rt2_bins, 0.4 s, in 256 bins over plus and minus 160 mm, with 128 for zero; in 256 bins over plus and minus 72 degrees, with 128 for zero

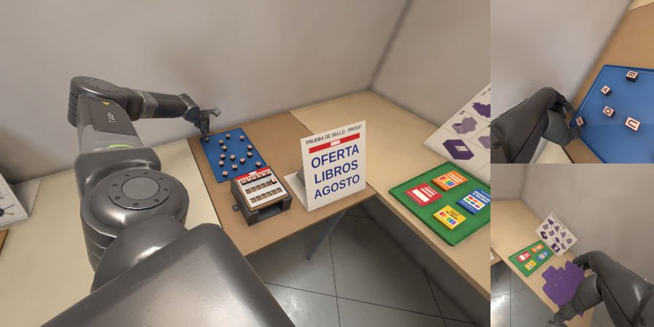R 539 -215 647, 0 0 -100, 100 0 0, 96, tips 15 -12 123, 21 106 124, 4 106 125, -13 107 122, -28 104 102. L 341 746 58, 1 -1 -100, -69 -73 0, 14, tips 15 -26 124, 15 -67 125, 6 -43 74, -10 -41 66, -22 -39 60. Base. Head 52 47. Camera 41 67 624, 42 54 -73, 79 -61 0

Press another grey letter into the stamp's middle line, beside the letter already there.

0 128 128 128 128 128 128 0 128 128 128 128 128 128 128 128 128 128 128 128 128 128 128 127 131 122 128 128 129 217 128 128 128 128 128 128 128 128 128 128 128 128 128 128 128 128 128 128 128 128
